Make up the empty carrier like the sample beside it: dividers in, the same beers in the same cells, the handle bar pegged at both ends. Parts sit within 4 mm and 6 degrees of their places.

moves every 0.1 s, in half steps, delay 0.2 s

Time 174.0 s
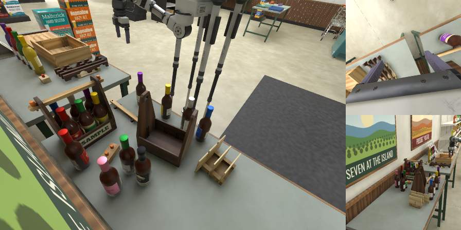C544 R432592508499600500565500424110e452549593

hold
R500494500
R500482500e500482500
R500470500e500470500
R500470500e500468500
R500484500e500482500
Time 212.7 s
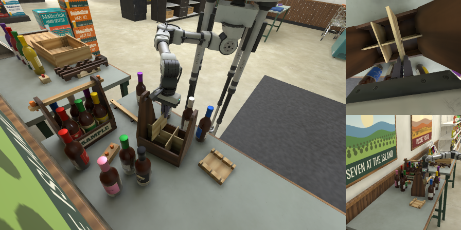C544 R502629380496600493411500545004e497568473

R497522494510500495500
R498534496
R498544496
R499554499500500500500
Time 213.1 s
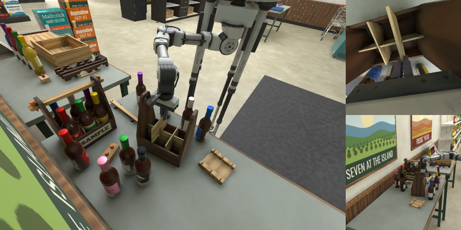C544 R501633379500600499411500545004e497570468

R497558500
R500550500
R500540500
R500522500
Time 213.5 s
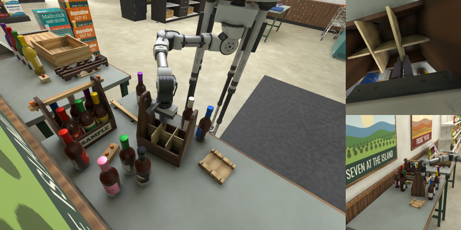C544 R501644378500600500411500545004e497575467

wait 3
R500500500500500500540
R500500500500500500540
R500500500500500500540
R500500500500500500540
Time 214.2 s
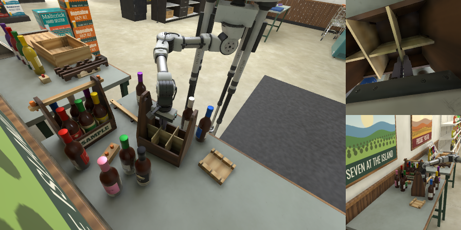C544 R501647378500600499411500545004e497576467

R500500500500500500538
hold
hold
hold
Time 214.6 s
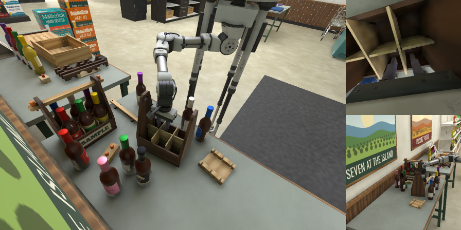C544 R501647378500600499411500545044e497576467

R500488500e500504500
R500466500e499490501
R506438500500504500500
R514412499500510500500
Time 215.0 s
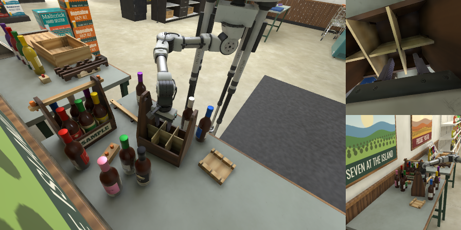C544 R501646378500600499411500545052e497576468

R531394501500518500500
R552386501500526500500
R572390503500534500500
R587396503501538499500
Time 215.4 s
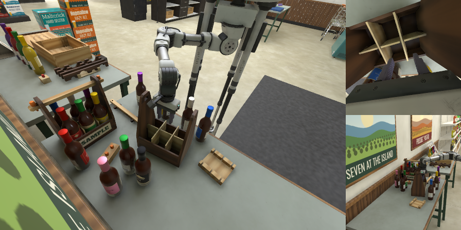C544 R505627379500600499415500553052e498565468

R598406505501540499500
R606416504500540500500
R612432504500540500500
R618450504501536499500e519460466
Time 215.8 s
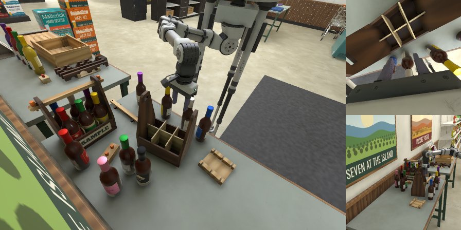C544 R523607379500600499432500574052e500553465

R612482504501530499500e517476464
R596516503500524500500
R568538502500518500500
R538546502499510499500
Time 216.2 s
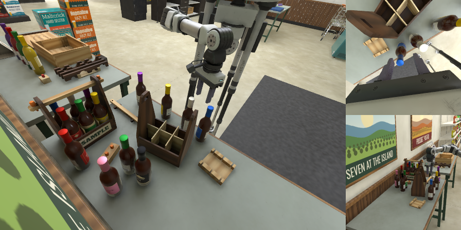C544 R546599380499600500451500587052e504546459

R514538499500506497500
R503520500
R500504500500500500500
R500500500
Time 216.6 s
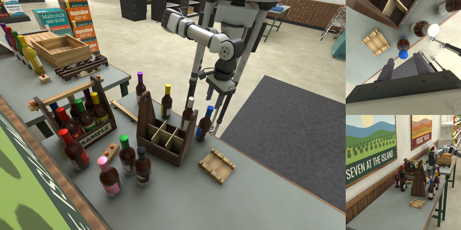C544 R553607381500600499458500591052e504548456

hold
R499508499
R499520501
R499532501
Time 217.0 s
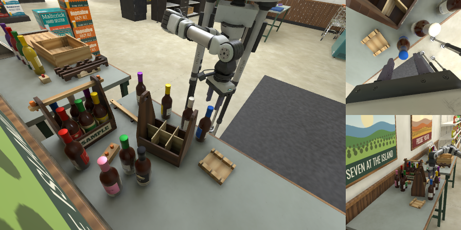C544 R553608381500600499458501591052e504548456

R500542500
R501542499
R500534500
R500520500
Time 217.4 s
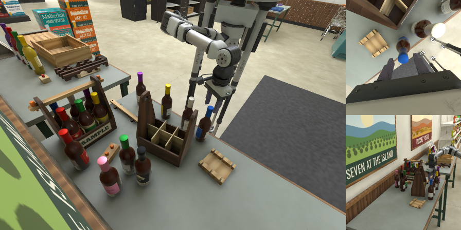C544 R553614381500600499457501591052e503552455

hold
R500502500
hold
hold
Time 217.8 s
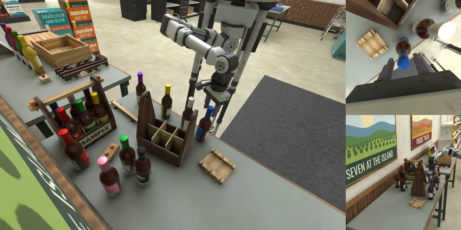C544 R553618381500600499457501590052e503553455

R500500500500500500460
R500500500500500500460
R500500500500500500460
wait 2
R500500500500500500460
R500500500500500500472
hold
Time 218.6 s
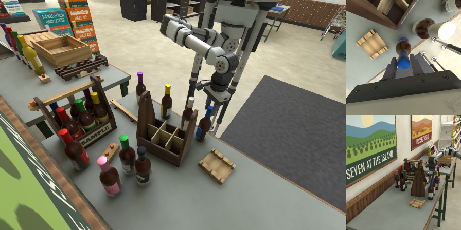C544 R553618381500600499457501590028e503553455

R500488500
R500466500500502500500
R499432499500506500500
R496398499500514500500
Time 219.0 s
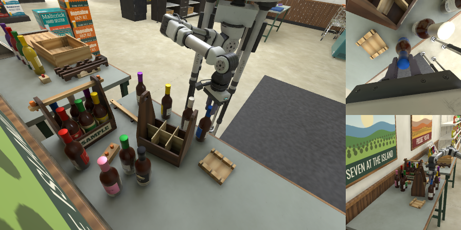C544 R553616381500600500458500591028e503552455

R490376499499520501500e514446515
R484366499497526500500
R473364500497532500500
R460366499499536501500e515454516
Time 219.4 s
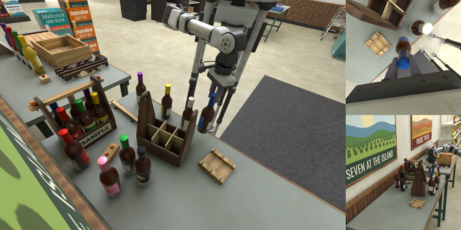C544 R551594381500600500470500595028e506542458

R446376497499538501500e509476508
R430392494500540500500e509478508
R413414486499540499500
R402438477499538501500
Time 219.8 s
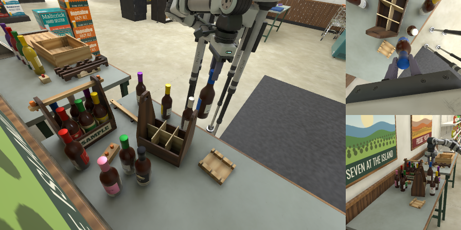C544 R540569380500600500496500600028e509534460

R404472460499536501500
R413508441500534500500
R431542422500532500500
R451566408499532501500
